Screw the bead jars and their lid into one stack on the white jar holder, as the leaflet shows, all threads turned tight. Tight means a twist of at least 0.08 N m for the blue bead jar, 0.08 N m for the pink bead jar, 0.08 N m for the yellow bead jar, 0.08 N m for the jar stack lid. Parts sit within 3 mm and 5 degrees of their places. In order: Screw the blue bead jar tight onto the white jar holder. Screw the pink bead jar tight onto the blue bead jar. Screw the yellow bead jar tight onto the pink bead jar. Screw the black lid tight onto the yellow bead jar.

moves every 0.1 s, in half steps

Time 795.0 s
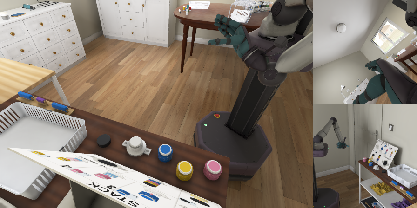C542 R551549401406487531534458584096t515488623i521606624m504606625r487607622l472604602e639499355

R500500503
B503498500
B511494500
B523489500
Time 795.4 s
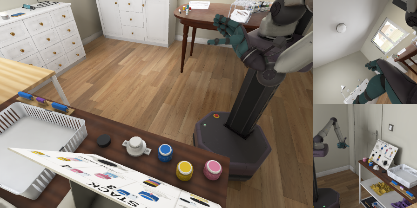C542 R550549401406487531534458584096t515488623i521606624m504606625r487607622l472604602e637499355

B535483500
B545478501
B552474501
B557471501
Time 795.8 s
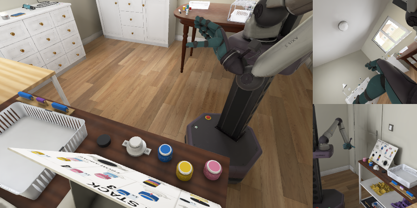C542 R528550395406487531534458584096t515488623i521606624m504606625r487607622l472604602e619499350

B560469500
B561469500
B559471500
B555473501
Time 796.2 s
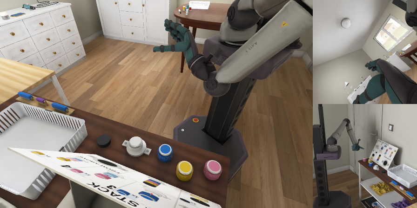C542 R504550389406487531534458584096t515488623i521606624m504606625r487607622l472604602e592499343

B548476501
B540480500
B529486500
B518491500
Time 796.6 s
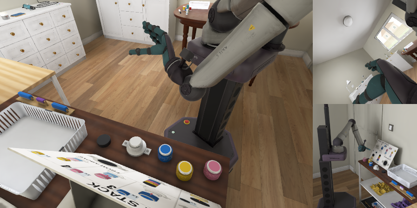C542 R485550384406487531533458584096t515488623i521606624m504606625r487607622l472604602e574499339

hold
hold
hold
hold
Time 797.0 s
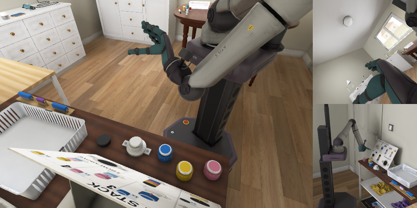C542 R485549384406487531534458585096t515488623i521606624m504606625r487607622l472604602e573499338

R496500502
hold
hold
hold
R505508496498494493500t500508501i500493501m500492500r500492500l500494503
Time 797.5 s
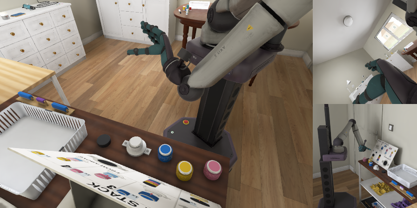C542 R484549384406487531534458584096t515488623i521606624m504606625r487607622l472604602e572499338

R511522486495488484500t500504501i500497501m500499500r500494500l500496502
R524544468490474467500t500518504i500490503m500493501r500492500l500494503
R534566451486462452500t500506500i500495500m500495500r500495500
R545588434487450435500t500502500i500497500m500496500r500495500l500496502
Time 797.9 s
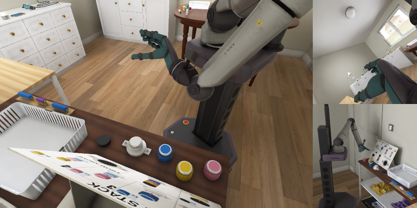C542 R486554380403497524523458588085t515499626i521598627m504600626r488598622l472598605e576494342

R552604421489440422500t500496498i500501498m500496499l501500500
R555614414492434414500t500498499i500500499m500500499l500499501
R556620409498430413500t500513501i500494501m500496500
R555622407501428418500t500501500i500498500m500498500e505456544
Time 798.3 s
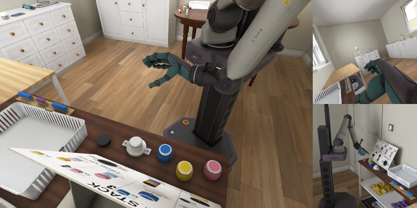C542 R495574365410542488472465589079t515501625i521595626m504596625r488595622l472596607e579483352

R554626405503426427500t500508500i500495500m500496500
R553628403500422437500t500494499i500502499m500499500
R553628407497422448500m500501500
R549620414494426455500i500503500
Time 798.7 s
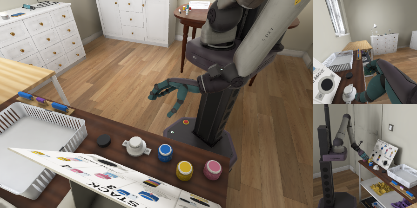C542 R504594348441569458429482568077t515502625i521594625m504594625r488595622l472594607e581483352

R544610428494436461500m500501500
R534586445496450469500
R524562461497464478500
R512536477
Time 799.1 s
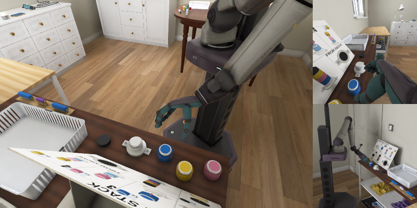C542 R511609338467576443411496546080t515499625i521595626m504594625r488595622l472594607e580491345

R506516489
hold
R502500501498498499500
hold
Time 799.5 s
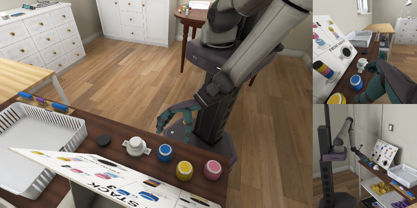C542 R512612335474576441408500540080t515499625i521595626m504594625r488595622l472594607e579493343

hold
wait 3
R498498503
hold
hold
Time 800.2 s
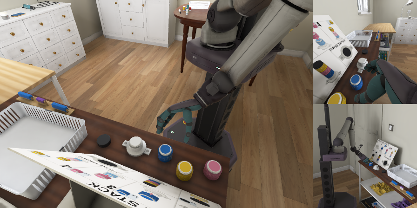C542 R512612335475576440408500539080t515499625i521595626m504594625r488595622l472594607e578493343

R499498504
hold
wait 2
R494506498t500504500i500496500m500495500r500495500l500495502
R489514492
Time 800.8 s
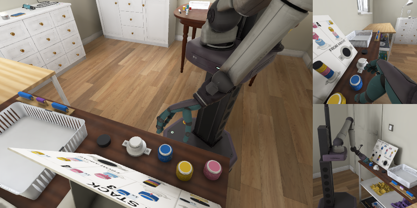C542 R512612336475576440408500539076t515501625i521592626m504592625r488592622l472592608e578493343

R480530480t500504500i500496500m500495500r500495500l500495501
R474542471t500504500i500496500m500495500r500495500l500495500
R474550465t500504500i500496500m500495500r500495500l500496500
R476550465t500504500i500496500m500495500r500495500l500495500
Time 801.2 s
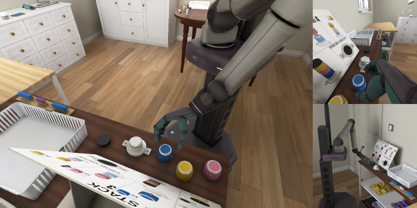C542 R508618331475576440408500539065t515506625i521587626m504586625r488586622l472585609e576498339

R484540471t500504500i500496500m500495500r500495500l500495500
R490528480t500504500i500496500m500495500r500495500l500495500
Rt500504500i500495500m500495500r500495500l500495500
R498506496t500504500i500495500m500495500r500495500l500495500
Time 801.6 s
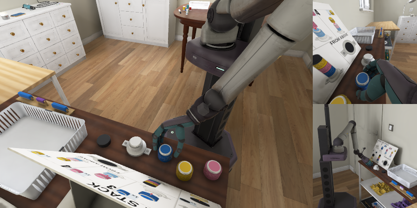C542 R506623327475576440408500539055t515511625i521582626m504579625r488580622l472578609e574504336

Rt500504500i500495500m500495500r500495500l500495500
Rt500504500i500495500m500495500r500495500l500495500
Rt500504500i500495500m500495500r500495500l500495500
Rt500505500i500495500m499500500r500495500l500495500
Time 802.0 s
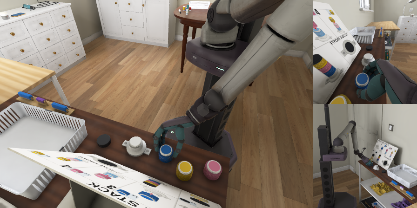C542 R506623327475576440408500539047t515514625i521576626m504575625r488573622l472572609e574504336

Rt500500499i500494500m500501500r500495500l500495500
Rt500504500i500498500m500498500r500497500l500501500
Rt501511499i500495499m500496499
Rt501519497i500493498m500495499
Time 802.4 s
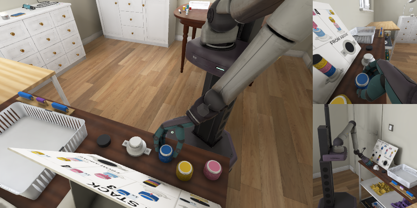C542 R506623327475576440408500539045t515515625i521575626m504574625r488569622l472571609e574504336

Rt501519497i500491498m500495499
Rt501519497i500489498m500493499r500498500l500498500
Ri499488498
hold
R499498504
